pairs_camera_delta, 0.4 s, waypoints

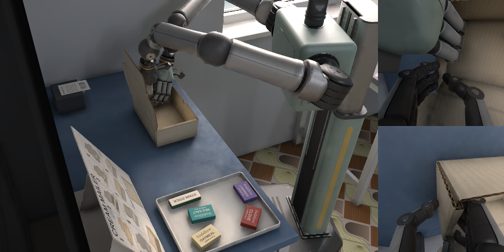R -135 -111 1720, -29 92 27, 50 39 -78, 7, tips 0 -12 143, 23 13 146, 0 13 146, -23 12 146. L -170 -135 1658, -14 57 81, 38 79 -48, 5, tips 0 12 144, 23 -11 146, 0 -11 146, -23 -11 146. Base. Camera 1820, 1 -78 -62

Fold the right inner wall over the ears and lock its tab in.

R: position x=-2 y=-2 z=+0 rotation rx=+0.0 ry=+0.1 rz=-0.1 grip=+10 thumb thumb_x=+0 thumb_y=-7 thumb_z=+0 index index_x=+0 index_y=+7 index_z=+0 middle middle_x=+0 middle_y=+8 middle_z=+0 ring ring_x=+0 ring_y=+8 ring_z=+0 | L: position x=-1 y=-3 z=-6 rotation rx=-1.2 ry=+0.1 rz=-0.5 grip=+1 thumb thumb_x=+0 thumb_y=+0 thumb_z=+0 index index_x=+0 index_y=+0 index_z=+1 middle middle_x=+0 middle_y=-1 middle_z=+1 ring ring_x=+0 ring_y=-1 ring_z=+2 | base forward=+0 left=+0 turn_left=+0.0
